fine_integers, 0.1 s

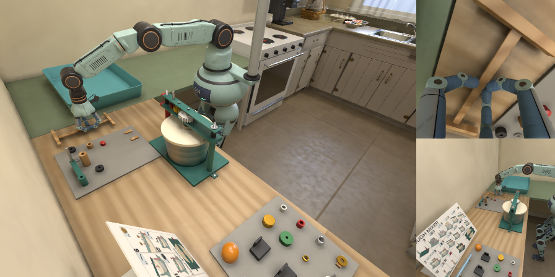R 676 -116 12, 0 0 -100, 0 100 0, 10, tips 0 -22 133, 7 6 133, -7 6 133. Base. Camera 828 817 661, -55 -53 -64, -74 67 7
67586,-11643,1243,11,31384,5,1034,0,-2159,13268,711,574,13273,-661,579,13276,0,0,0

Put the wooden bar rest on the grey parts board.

67585,-11643,2243,9,31393,5,0,0,-1195,12778,-334,-173,12380,311,-175,12391,-2,5,0
